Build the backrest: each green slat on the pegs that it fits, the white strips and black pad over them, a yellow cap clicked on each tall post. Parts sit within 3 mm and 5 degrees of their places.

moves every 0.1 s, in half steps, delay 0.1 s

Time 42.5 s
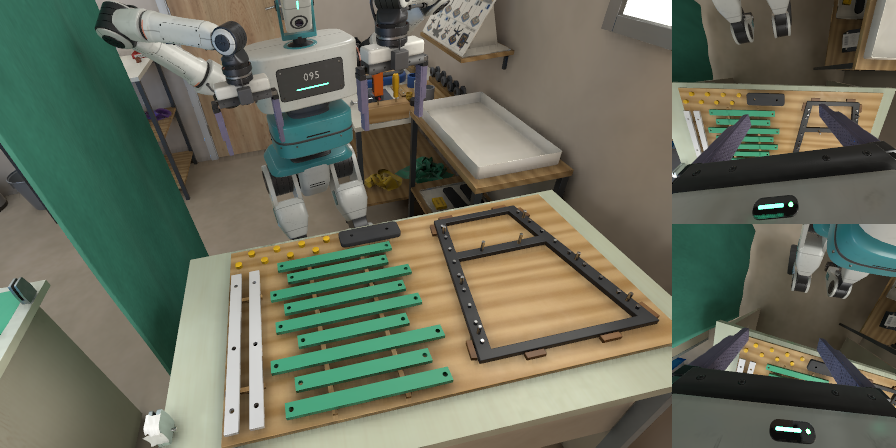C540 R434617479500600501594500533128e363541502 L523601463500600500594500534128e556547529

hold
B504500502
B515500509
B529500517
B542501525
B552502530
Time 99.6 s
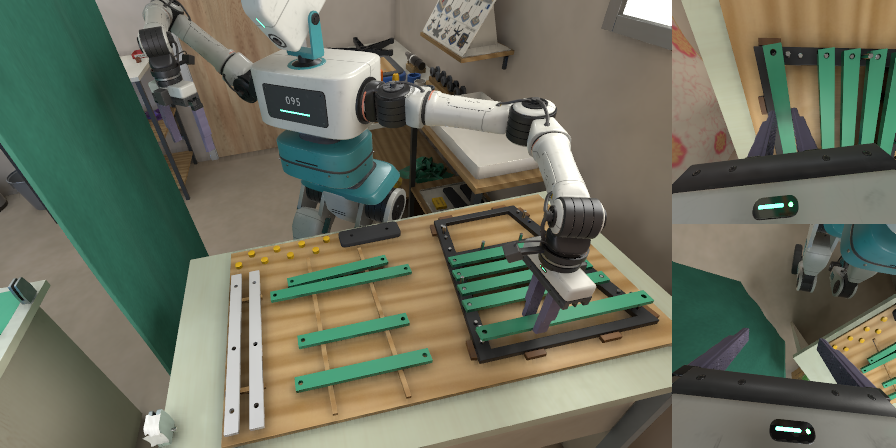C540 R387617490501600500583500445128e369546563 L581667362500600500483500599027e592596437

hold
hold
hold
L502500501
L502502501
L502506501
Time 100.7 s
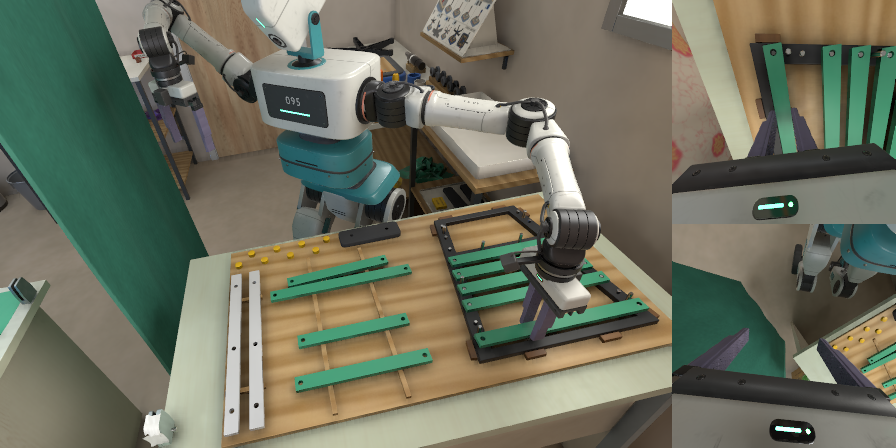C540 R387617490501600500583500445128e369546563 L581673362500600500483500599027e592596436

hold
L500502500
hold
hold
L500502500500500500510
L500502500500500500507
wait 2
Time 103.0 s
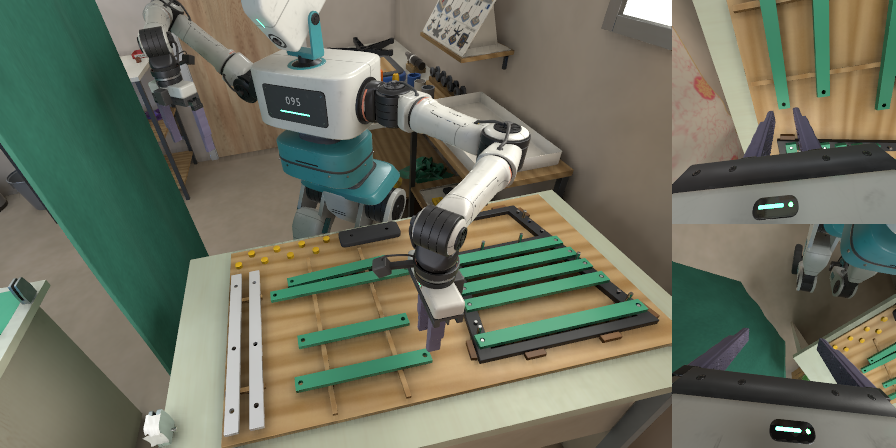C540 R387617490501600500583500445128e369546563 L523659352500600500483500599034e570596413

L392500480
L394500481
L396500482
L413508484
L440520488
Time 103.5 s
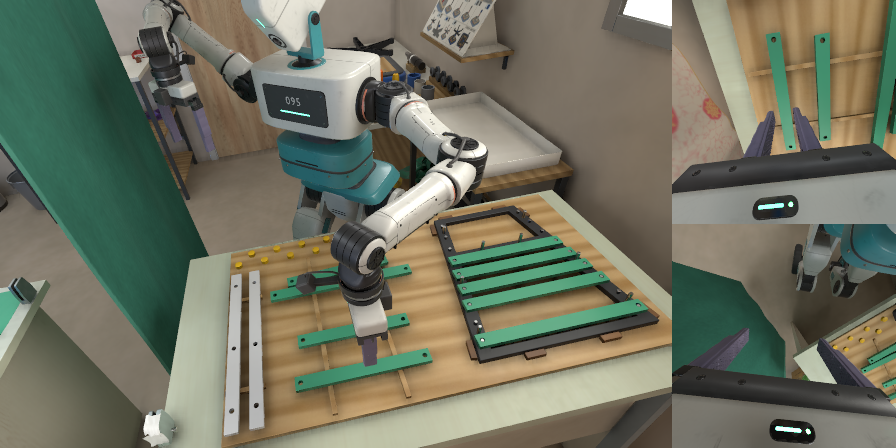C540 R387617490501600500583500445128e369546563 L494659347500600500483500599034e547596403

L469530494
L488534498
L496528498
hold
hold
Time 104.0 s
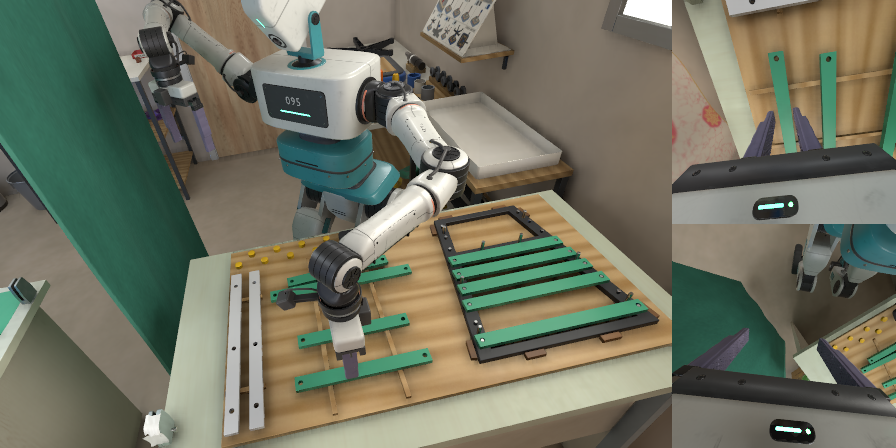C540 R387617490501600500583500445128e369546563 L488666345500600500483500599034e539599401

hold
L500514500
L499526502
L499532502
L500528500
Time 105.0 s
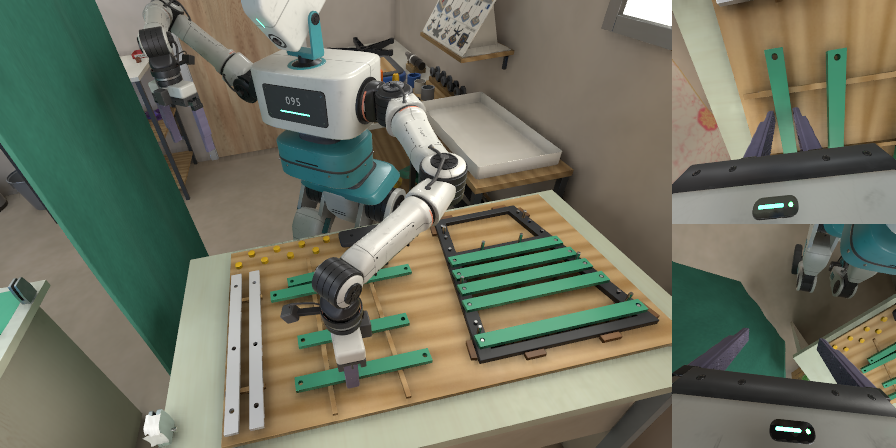C540 R387617490501600500583500445128e369546563 L488675346500600500483500599034e539603401

L500500500500500500466
hold
hold
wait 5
L500478500
L501452503
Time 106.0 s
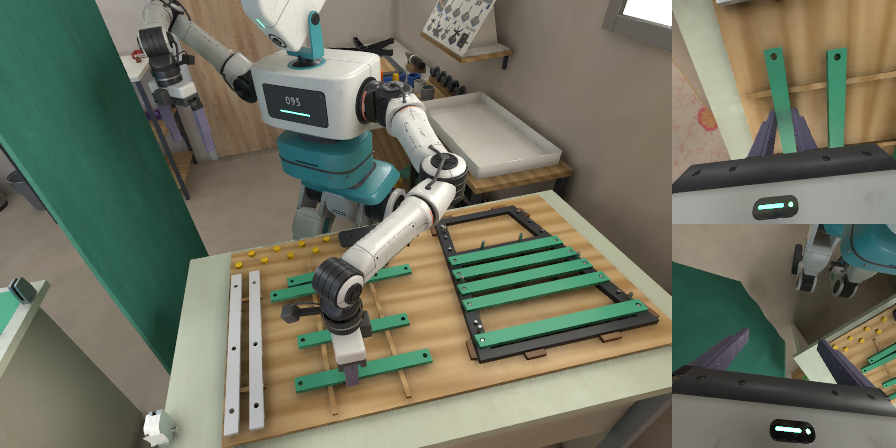C540 R387617490501600500583500445128e369546563 L488675346500600500483500599027e539603401

L510428510
L524420522
L548444542e568474517
L569478562e596488529
L579498573e602500539
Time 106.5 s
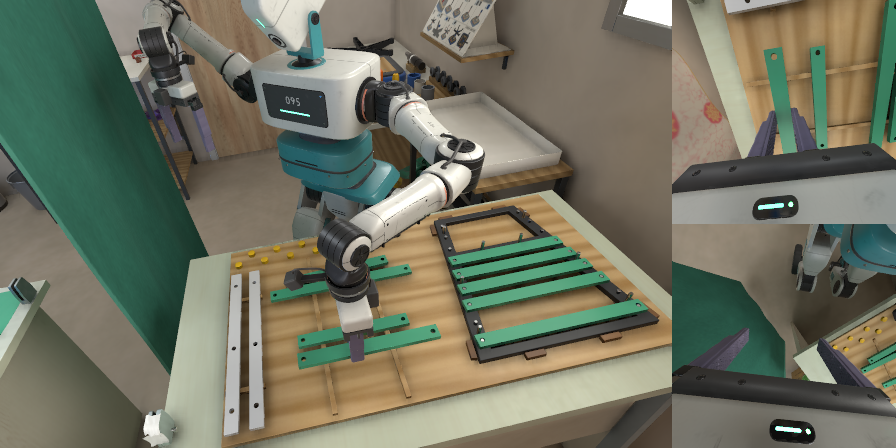C540 R387617490501600500583500445128e369546563 L494659351500600499483501599027e548596403

L579500573e595504547
L577500572e588502552
L579500573e583500557
L579500573e579498564
L579500573
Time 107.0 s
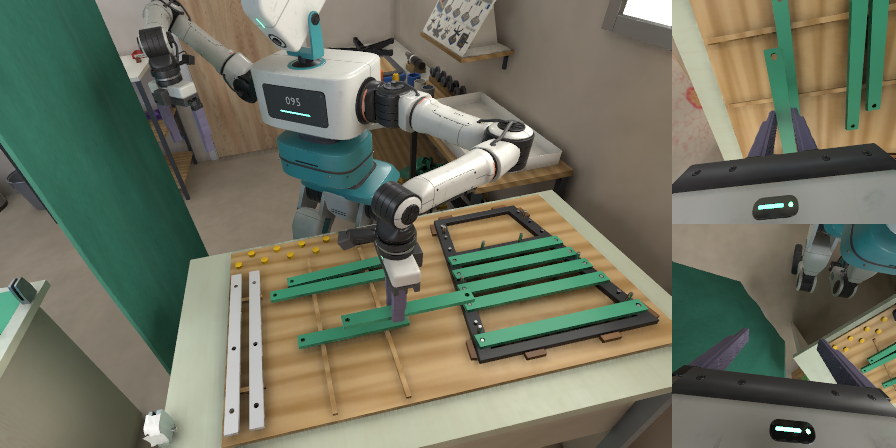C540 R387617490501600500583500445128e369546563 L515659370500600499483501599027e574596417

L579502573
L579502573
L578500570
L578500570e553502590
L577500572e547506598
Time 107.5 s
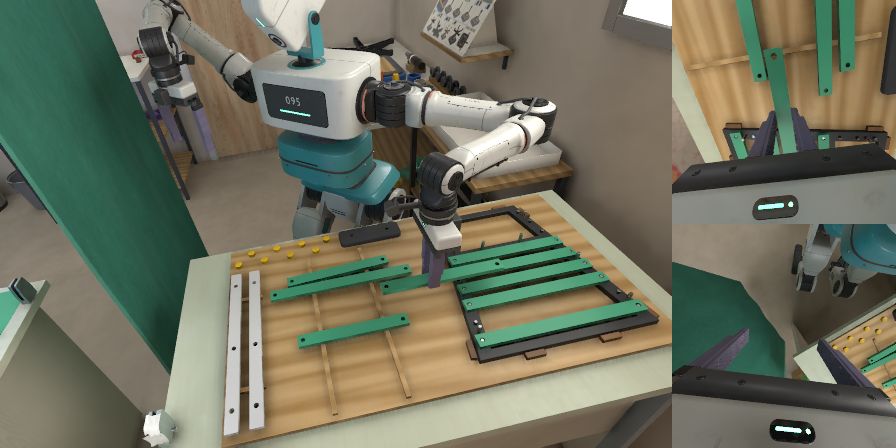C540 R387617490501600501583500445128e369546563 L536659390500600499483501599027e593595439

L577500572e538506605
L578500570e529502609
L577500572e520502613
L577498572e510504615
L578498570e501502615
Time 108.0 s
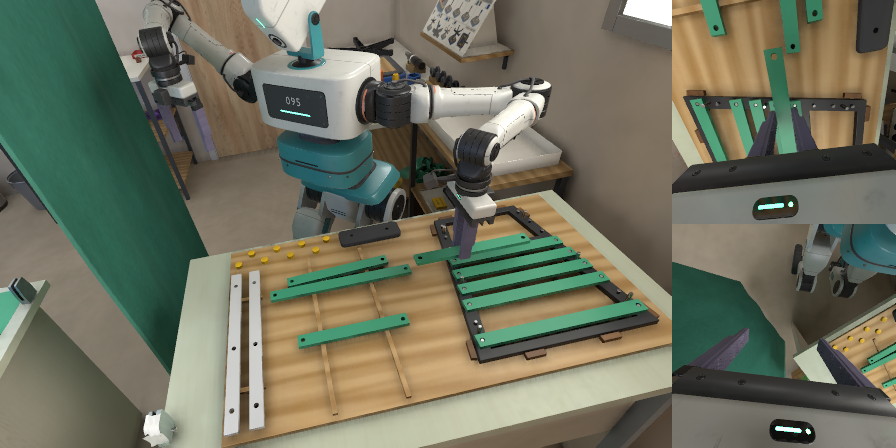C540 R387617490501600501583500445128e369546563 L558659410499600499483501599027e603597470

L578500570e490504611
L574504565e483506598
L553514549
L533524532
L516532516
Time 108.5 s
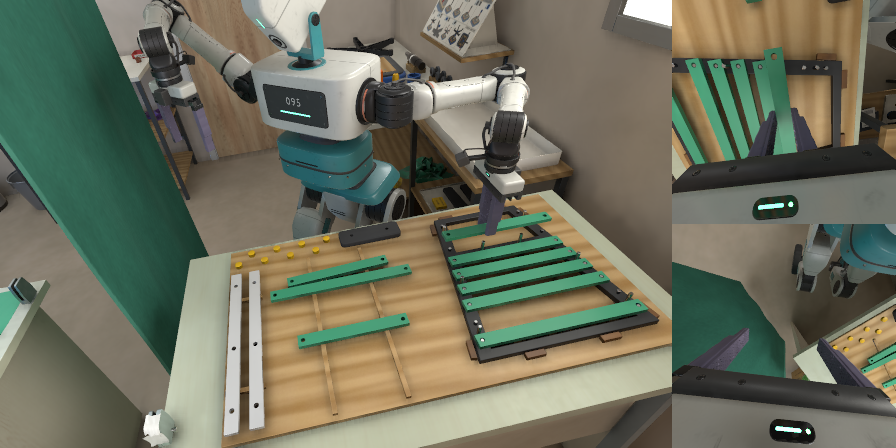C540 R387617490501600500583500445128e369546563 L577660427499600499483500599027e600599499

L509536505
L502534501
L500530500e499512502
L500518500
hold
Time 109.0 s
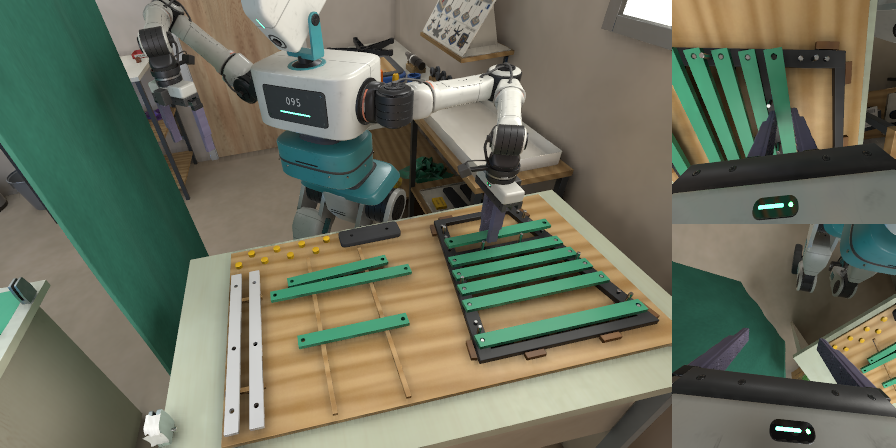C540 R387617490501600500583500445128e369546563 L579669429500600500483500599027e599600502

hold
hold
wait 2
L499500497
L499502497
hold
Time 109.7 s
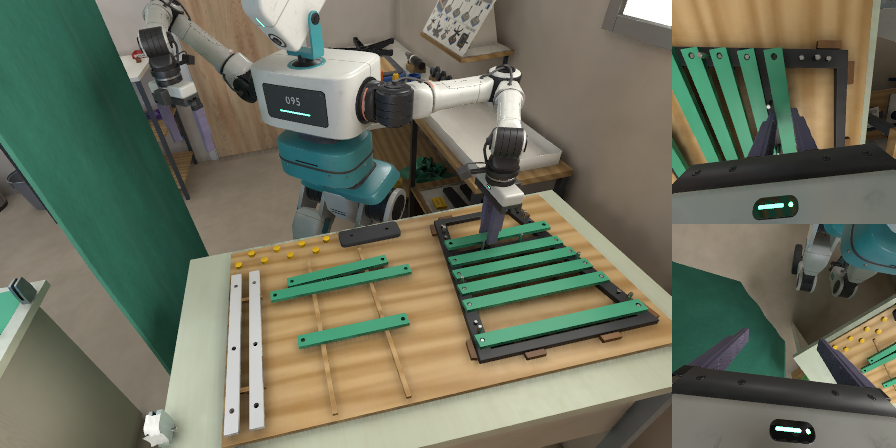C540 R387617490501600500583500445128e369546563 L579670429500600500483500599027e599600502

L500506500
L500510500
L500510500
L500510500
L500510500
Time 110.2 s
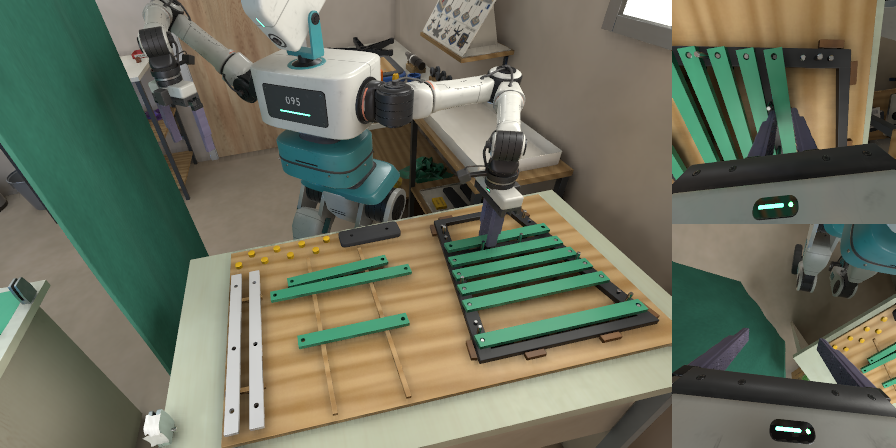C540 R387617490501600500583500445128e369546563 L579672429500600500483500599027e599600501

L500510500
hold
L500502500
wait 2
L500502500500500500510
L500502500500500500507
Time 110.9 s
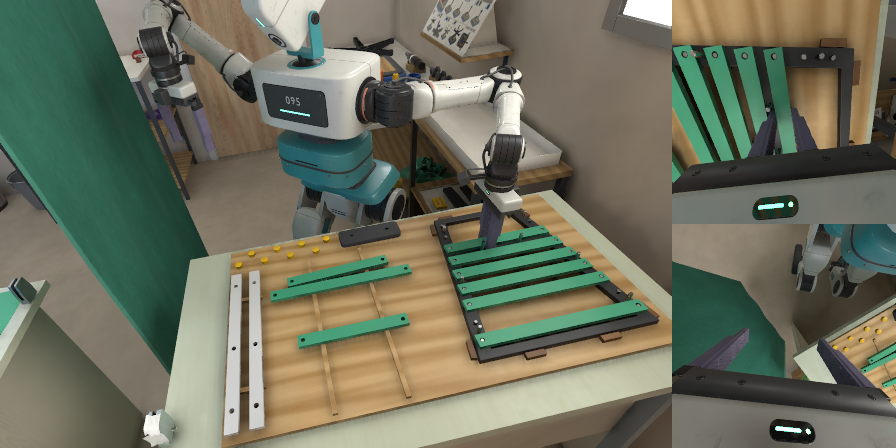C540 R387617490501600500583500445128e369546563 L579674429500600500483500599027e599601501

hold
hold
L500488500
L500464500
L492442493e503494490
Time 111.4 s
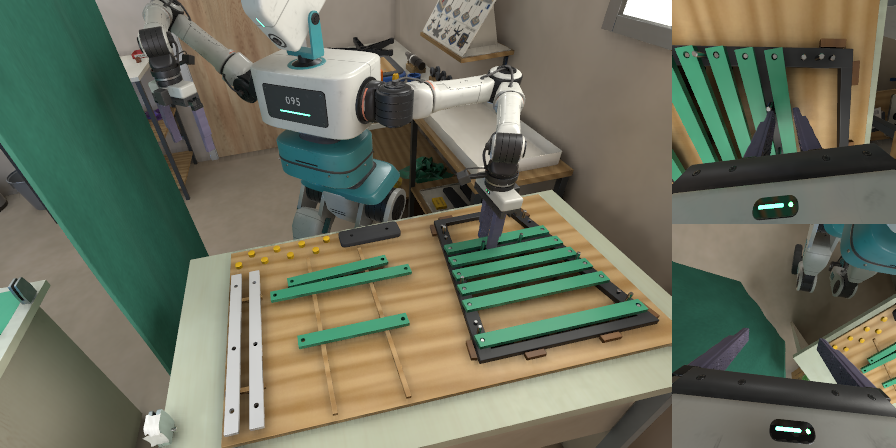C540 R387617490501600500583500445128e369546563 L579672429500600500483500599034e599600501

L475428479e509492462
L453440461500500500466e517490436
L433472443e519490403
L417494434e512492381
L410500440502500501500e506494380
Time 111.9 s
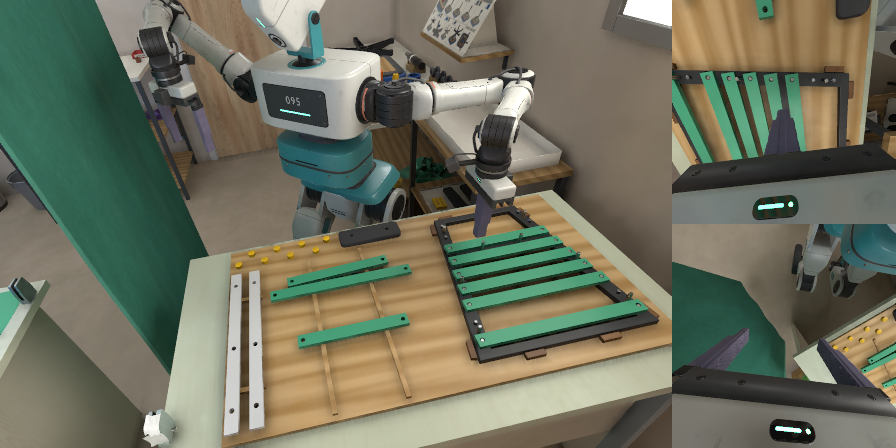C540 R387617490501600500583500445128e369546563 L567659419500600500483500599000e603598488

L406498447e495494383
L400500457e484498387
L398500465e475498391
L395500475
L395500484
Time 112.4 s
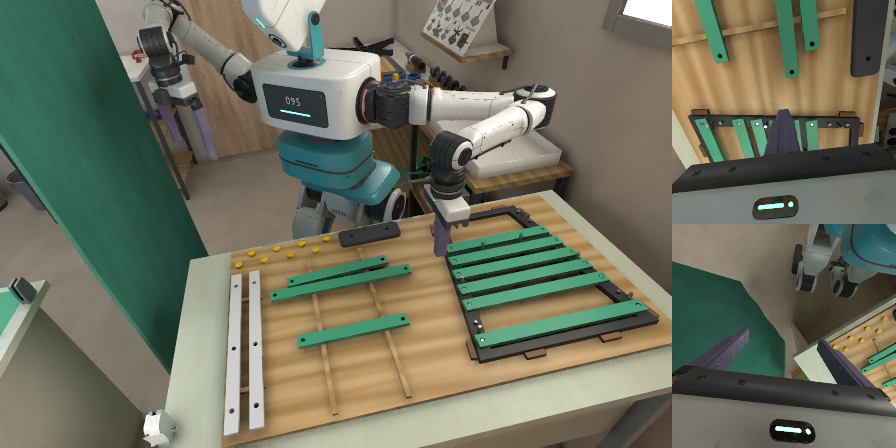C540 R387617490500600500583500445128e369546563 L540659407500600501483499599000e600596455

L393500492
L392500498
L392500502
L392500502
L394500499
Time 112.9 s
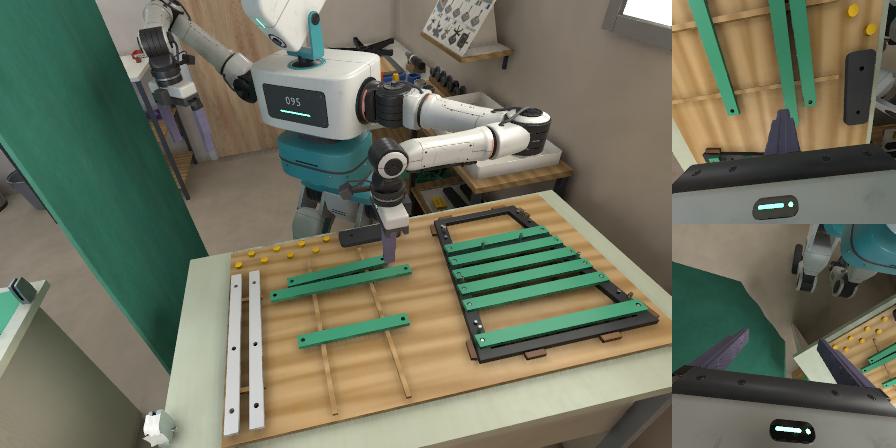C540 R387617490500600500583500445128e369546563 L511659405501600500483500599000e585596427

L394500495e409496425
Re498496499 L391500491e402492433
L392502489
L398504487
L415508488
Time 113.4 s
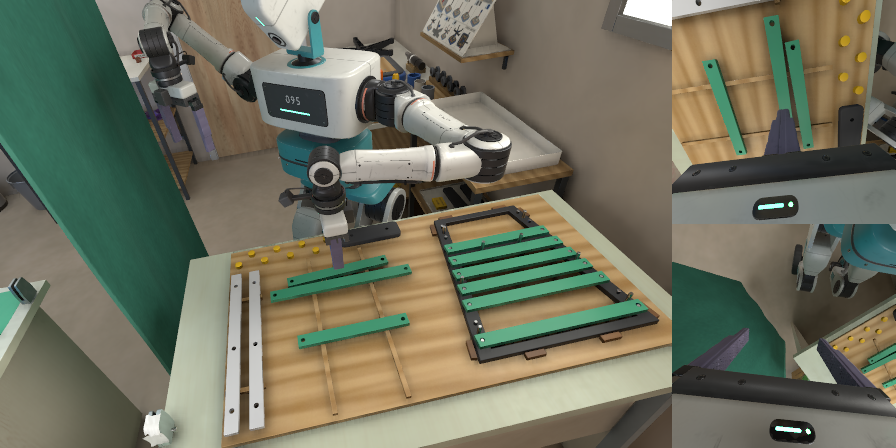C540 R387617490501600501583500445128e369545563 L481659403501600501483499599000e559596407

L445520493
L472530496
L488534498
L496526500
hold
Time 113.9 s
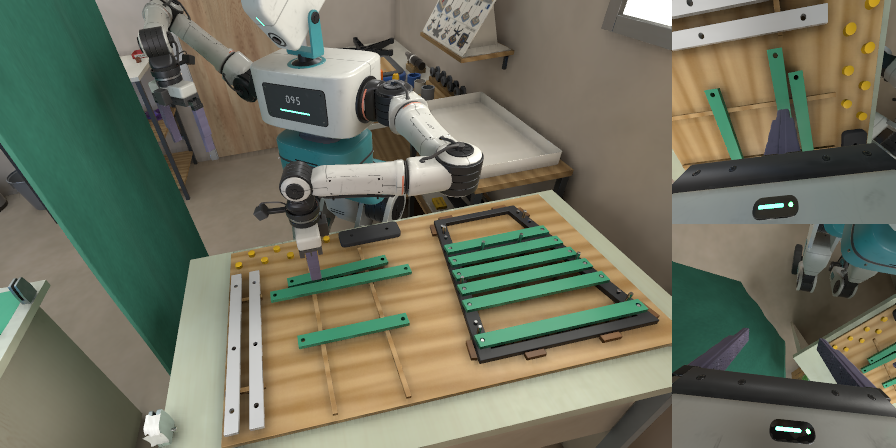C540 R387617490501600500583500445128e369545563 L470665402500600500483500599000e545598402

hold
hold
hold
L517512502
L532524504
L534528505
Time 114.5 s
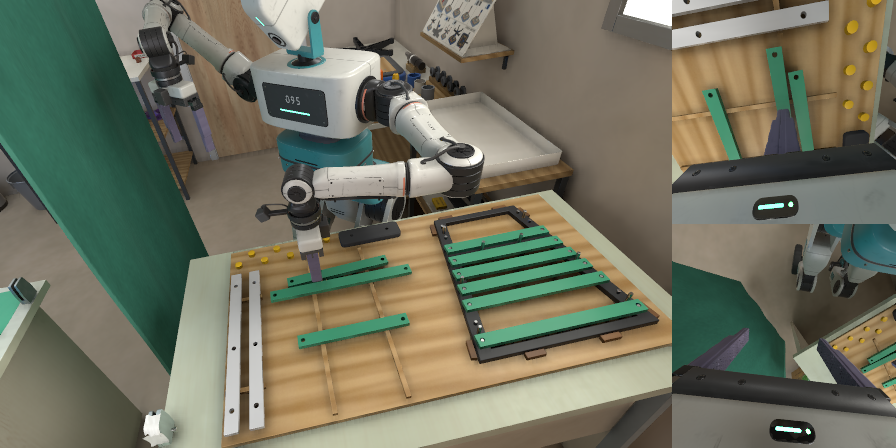C540 R387617490501600500583500445128e369545563 L472667402500600500483500599000e547599403

L525524504
L512520502
L504516500
L502510496
L500504491
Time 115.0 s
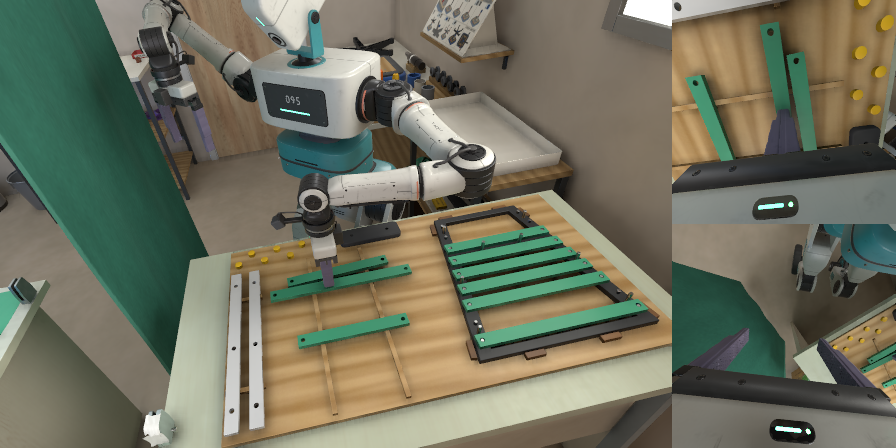C540 R387617490501600500583500445128e369545563 L477673403500600500483500599000e552602405

L502504488
L502502488
L502494492
L499486497500500500534
L492480498
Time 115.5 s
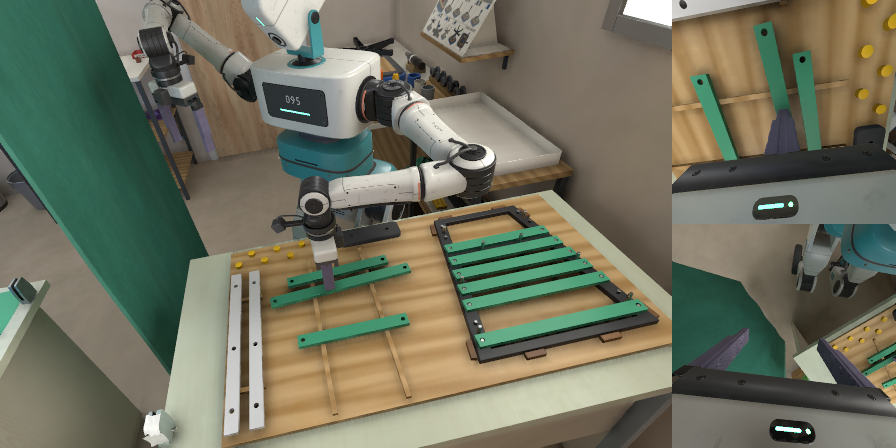C540 R387617490501600500583500445128e369545563 L478673400500600500483500599000e553601405

L485484499
L480488496
L477492497
L477492497e477488492
L480494496e481492494
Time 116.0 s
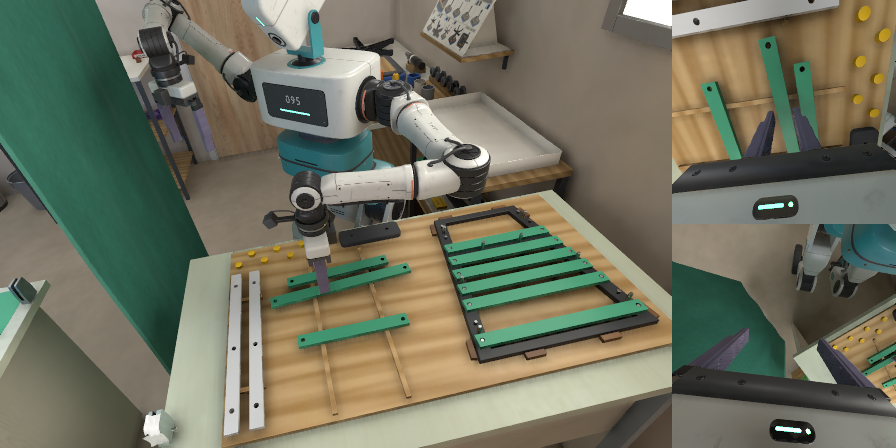C540 R387617490501600500583500445128e369545563 L474669400500600500483500599034e549600403

L489496496e490500497
Le498498499
hold
hold
hold
